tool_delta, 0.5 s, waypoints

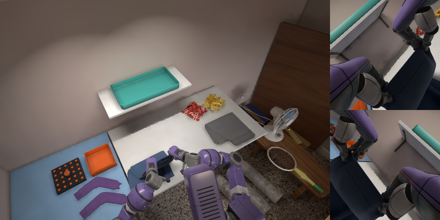R 3 1161 657, -16 93 32, -74 -33 59, 0, tips 16 37 123, 22 47 125, 4 45 124, -12 47 122. L -121 1161 591, -18 93 31, 8 33 -94, 0, tips 15 -36 125, 22 -51 126, 4 -50 127, -13 -47 122. Base. Camera 1329, -3 74 67, 100 3 0

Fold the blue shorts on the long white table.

R514464528497499500500t504533482i496478488m501490494r500499500 L515537528503498500501t505459478i496526487m502515492r500500500
